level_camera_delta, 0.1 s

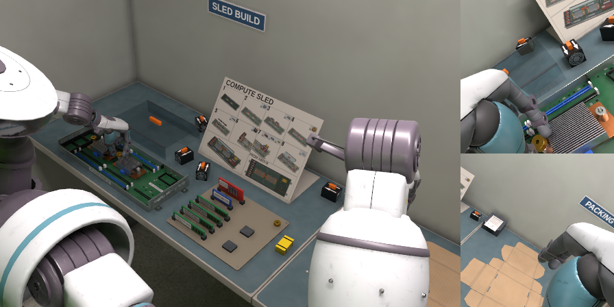R 266 602 614, 0 100 0, 67 0 75, 119, tips 21 -14 152, 30 130 154, 6 130 155. L -367 1073 1411, 0 100 1, -66 0 -75, 0, tips 6 -46 153, 37 -69 154, 9 -56 92. Base. Camera 1133, 1 60 80, 100 -2 0

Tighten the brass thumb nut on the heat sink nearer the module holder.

R500500500t500500500i500500500 L501501500500500500502t499505500i502494500m500500500 B500500500
